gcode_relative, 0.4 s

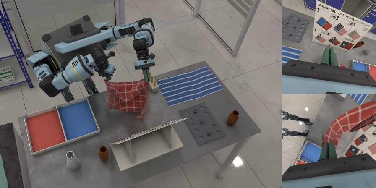R 474 -30 1174, 1 23 -97, 92 39 10, 3. L 638 130 1175, 63 -28 -72, -31 -95 10, 3. Base. Camera 1337 -640 2361, -43 44 -79, 68 73 4

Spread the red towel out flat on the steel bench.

T1 G91 G1 X49.5 Y-38.8 Z7.1 A-4.4 B-8.3 C1.7 S5.9
T2 G91 G1 X47.1 Y5.9 Z6.8 A-8.0 B-5.0 C10.9 S5.7
